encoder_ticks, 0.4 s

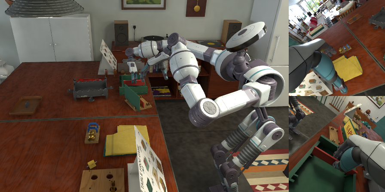R joints -51 122 51 45 154 -86 -113, 741 -637 162, 2 4 -100, 3 100 4, 1, tips 22 48 153, 34 69 154, 9 69 155. L joints 115 29 -54 113 61 -114 66, 682 31 479, 0 0 -100, -100 0 0, 119, tips 22 14 152, 30 -130 154, 6 -130 154. Torso joints 418. Base. Camera 942 1367 1069, -13 -88 -47, -99 14 1
1473,3442,2630,2565,3797,1067,757,1,22,48,153,34,69,154,9,69,155,3359,2374,1439,3333,2737,749,2802,119,22,14,152,30,-130,154,6,-130,154,418,0,0,2048

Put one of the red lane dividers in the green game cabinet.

1461,3443,2632,2561,3800,1072,750,0,24,63,148,33,63,152,9,63,152,3359,2374,1439,3333,2738,749,2802,119,22,14,152,30,-130,154,6,-130,154,418,0,0,2048
